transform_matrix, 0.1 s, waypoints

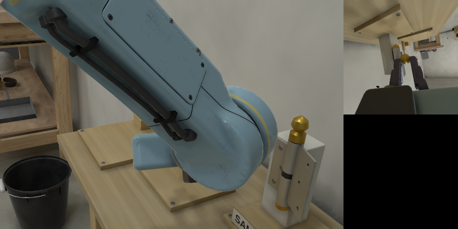R 579 -118 90, 24 78 -57, -96 28 -3, 19. Camera 332 -520 371, 44 79 -43, 88 -47 5
matrix: -0.137 -0.961 0.241 0.579 -0.557 0.276 0.783 -0.118 -0.819 -0.027 -0.573 0.090; gripper: 0.019

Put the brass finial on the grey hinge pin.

matrix: 0.247 -0.928 0.278 0.580 -0.707 0.024 0.707 -0.116 -0.663 -0.372 -0.650 0.131; gripper: 0.000
